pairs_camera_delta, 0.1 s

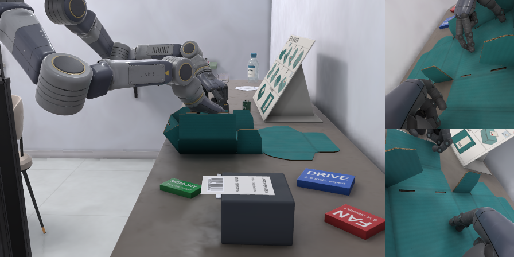R 36 30 1144, 1 95 31, 73 -22 65, 96, tips 15 -11 122, 23 106 124, 6 106 125, -10 40 66, -22 39 60. L 67 -51 1374, 10 99 13, -53 -6 84, 30, tips 15 -16 107, 16 -78 107, 6 -44 74, -10 -40 66, -22 -39 60. Base. Camera 342, -1 -97 -26

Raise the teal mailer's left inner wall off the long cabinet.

R: position x=-4 y=+14 z=+4 rotation rx=-0.4 ry=-0.6 rz=+1.5 thumb thumb_x=+3 thumb_y=+3 thumb_z=+1 index index_x=+0 index_y=+0 index_z=+0 middle middle_x=+0 middle_y=+1 middle_z=+1 ring ring_x=+0 ring_y=+0 ring_z=+0 little little_x=+0 little_y=+0 little_z=+0 | L: position x=+0 y=-6 z=-15 rotation rx=-1.9 ry=+0.2 rz=-0.6 grip=-2 thumb thumb_x=+4 thumb_y=-2 thumb_z=-1 index index_x=+0 index_y=+0 index_z=+0 middle middle_x=+0 middle_y=+0 middle_z=+0 ring ring_x=+0 ring_y=+0 ring_z=+0 little little_x=+0 little_y=+0 little_z=+0 | base forward=+0 left=+0 turn_left=+0.0
